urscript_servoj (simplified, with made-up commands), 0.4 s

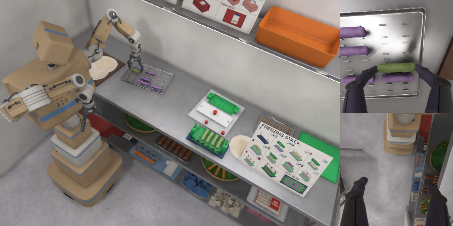R joints 136 -1 -103 106 -61 39 113, 283 -33 241, 0 0 -100, 0 100 0, 126, tips 0 -74 146, 0 74 147. L joints 45 120 -86 107 -48 10 91, 81 633 42, 0 0 -100, -99 -16 0, 82, tips 0 50 146, 0 -49 147. Torso joints 533. Base. Camera 1012 -580 1414, -27 57 -78, 84 53 9
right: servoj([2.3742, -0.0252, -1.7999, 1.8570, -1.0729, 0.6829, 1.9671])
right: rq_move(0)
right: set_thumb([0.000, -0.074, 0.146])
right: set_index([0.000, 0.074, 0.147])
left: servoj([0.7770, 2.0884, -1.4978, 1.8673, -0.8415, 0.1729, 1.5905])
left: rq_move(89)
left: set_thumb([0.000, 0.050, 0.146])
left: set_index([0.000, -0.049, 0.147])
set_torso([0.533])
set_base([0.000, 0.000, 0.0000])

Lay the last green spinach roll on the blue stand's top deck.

right: servoj([2.3739, -0.0254, -1.8006, 1.8560, -1.0727, 0.6830, 1.9662])
left: servoj([0.6780, 2.2313, -1.2461, 1.9519, -0.9617, 0.3037, 1.2660])
left: rq_move(123)
left: set_thumb([0.000, 0.044, 0.146])
left: set_index([0.000, -0.040, 0.147])
set_base([0.000, 0.000, 0.0002])
